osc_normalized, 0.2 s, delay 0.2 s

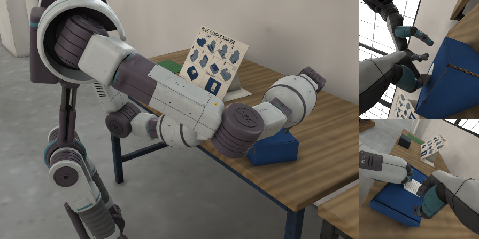R 718 -75 932, 0 0 -100, 2 100 0, 38, tips 21 29 153, 30 87 154, 6 87 154. L 639 3 915, 40 71 -58, -83 0 -56, 0, tips 23 -50 152, 25 -67 155, 9 -56 79. Base. Camera -28 -1406 1741, 22 86 -47, 97 -26 -2

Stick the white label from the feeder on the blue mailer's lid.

[-0.017, 0.156, -0.028, 0.000, 0.000, 0.000, 0.37, 0.000, 0.000, 0.000, 0.000, 0.000, 0.000, 0.000, 0.000, 0.000, 0.000, 0.000, 0.000, 0.000, 0.000, 0.000, 1.00, 0.000, 0.000, 0.000, 0.000, 0.000, 0.000, 0.000, 0.000, 0.000, 0.000, 0.000, 0.000]
